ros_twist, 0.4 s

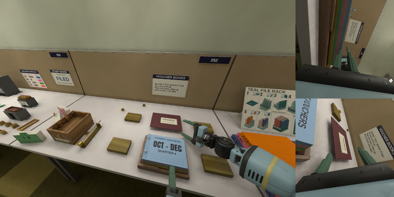R 674 -116 859, 65 71 -26, 37 0 93, 80. L 414 -39 862, 100 0 -1, 1 0 100, 17. Base. Head 12 31. Camera 202 19 1335, 84 18 -52, 21 -98 0

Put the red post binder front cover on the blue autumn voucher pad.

right_twist: {linear: {x: 0.008, y: 0.009, z: -0.013}, angular: {x: 0.00, y: 0.00, z: 0.00}}
right_gripper: {position: 0.080}
left_twist: {linear: {x: 0.000, y: 0.000, z: 0.000}, angular: {x: 0.00, y: 0.00, z: 0.00}}
left_gripper: {position: 0.017}
cmd_vel: {linear: {x: 0.000, y: 0.000}, angular: {z: 0.000}}
head: {pan: 0.00, tilt: 0.00}
